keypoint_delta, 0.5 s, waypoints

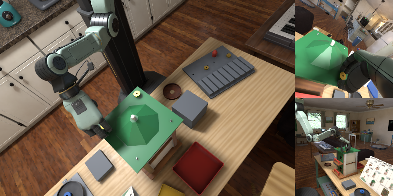R -268 575 248, 0 100 0, 51 0 -86, 30, tips 19 31 148, 31 81 150, 8 81 150, -13 49 80. Base. Camera 915, -15 85 51, 98 18 0

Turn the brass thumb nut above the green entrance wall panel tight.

R499500500510500486490500513t500507500i500492500m500494500r500500500 B500500500
